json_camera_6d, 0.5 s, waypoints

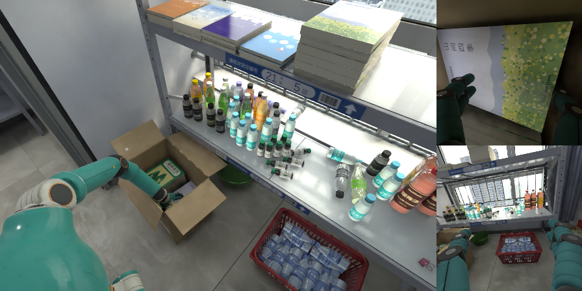R 59 561 447, 58 -57 59, 81 48 -34, 126, tips 0 -75 146, 12 74 147, -12 74 147. L -253 351 1370, 21 49 85, -71 67 -21, 126, tips 0 77 143, 12 -66 147, -12 -66 147. Base. Camera 1477, -2 -67 -74
{"right": {"position": [0.059, 0.561, 0.447], "rotation": [0.090, -0.673, -0.734, 0.813, 0.475, -0.337], "gripper": 0.126, "thumb": [0.000, -0.075, 0.146], "index": [0.012, 0.074, 0.147], "middle": [-0.012, 0.074, 0.147]}, "left": {"position": [-0.253, 0.351, 1.370], "rotation": [0.673, 0.554, -0.490, -0.709, 0.672, -0.214], "gripper": 0.126, "thumb": [0.000, 0.077, 0.143], "index": [0.012, -0.066, 0.147], "middle": [-0.012, -0.066, 0.147]}, "base": [0.000, 0.000, 0.000]}

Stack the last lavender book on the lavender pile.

{"right": {"position": [0.059, 0.562, 0.447], "rotation": [0.090, -0.673, -0.734, 0.813, 0.476, -0.337], "gripper": 0.126, "thumb": [0.000, -0.075, 0.146], "index": [0.012, 0.074, 0.147], "middle": [-0.012, 0.074, 0.147]}, "left": {"position": [-0.242, 0.295, 1.324], "rotation": [0.676, 0.556, -0.484, -0.674, 0.731, -0.102], "gripper": 0.101, "thumb": [0.000, 0.032, 0.147], "index": [0.012, -0.066, 0.147], "middle": [-0.012, -0.066, 0.147]}, "base": [-0.001, 0.000, 0.001]}
